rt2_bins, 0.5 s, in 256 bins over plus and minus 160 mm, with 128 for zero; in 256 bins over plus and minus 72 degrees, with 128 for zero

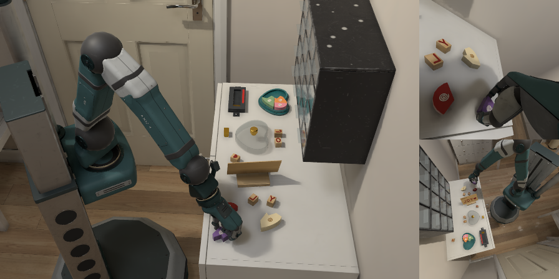R 284 -404 818, -5 14 -99, 43 -89 -15, 21, tips 15 20 124, 15 69 125, 7 43 71. Base. Camera -44 -1013 1855, 31 65 -70, 89 -45 -2

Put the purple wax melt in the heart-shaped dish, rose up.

0 126 125 128 140 105 80 209 128 128 128 128 128 128 128 128 128 128 128 128
